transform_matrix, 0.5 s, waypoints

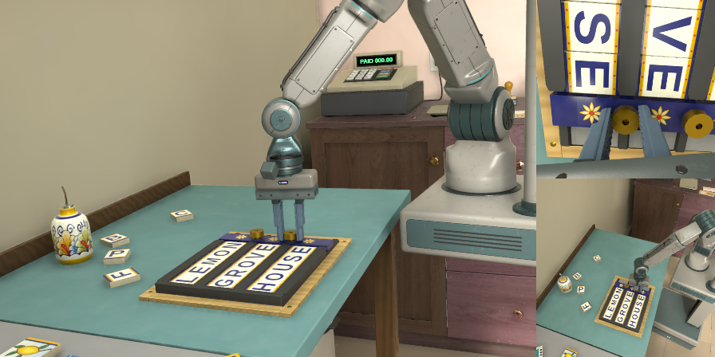R 328 378 38, 0 0 -100, 96 28 0, 26. Base. Camera -225 1309 398, 52 -82 -22, -85 -52 -8
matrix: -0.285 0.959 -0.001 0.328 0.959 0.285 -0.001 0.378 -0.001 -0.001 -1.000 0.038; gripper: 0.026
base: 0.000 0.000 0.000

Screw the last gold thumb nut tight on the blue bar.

matrix: -0.276 0.961 -0.002 0.328 0.961 0.276 -0.001 0.378 0.000 -0.002 -1.000 0.044; gripper: 0.037
